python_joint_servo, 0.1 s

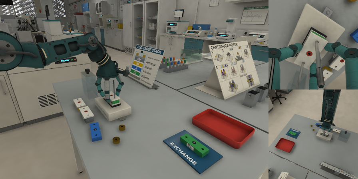R joints -24 23 72 -16 -58 -155, 545 183 78, 0 1 -100, -100 -6 0, 56, tips 0 -37 153, 32 18 153, -31 18 153. Torso joints 835. Base. Camera 343 -419 385, 44 80 -41, 88 -48 0
arm.servo_j([-0.423, 0.409, 1.248, -0.272, -1.004, -2.707])
arm.gripper.move(0.056)
arm.move_thumb(0.000, -0.037, 0.153)
arm.move_index(0.032, 0.018, 0.153)
arm.move_middle(-0.031, 0.018, 0.153)
torso.move(0.835)
base.move(0.000, 0.000, 0.000)

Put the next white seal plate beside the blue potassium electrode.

arm.servo_j([-0.423, 0.409, 1.249, -0.272, -1.005, -2.707])
arm.gripper.move(0.042)
arm.move_thumb(0.000, -0.030, 0.150)
arm.move_index(0.023, 0.013, 0.150)
arm.move_middle(-0.023, 0.013, 0.150)
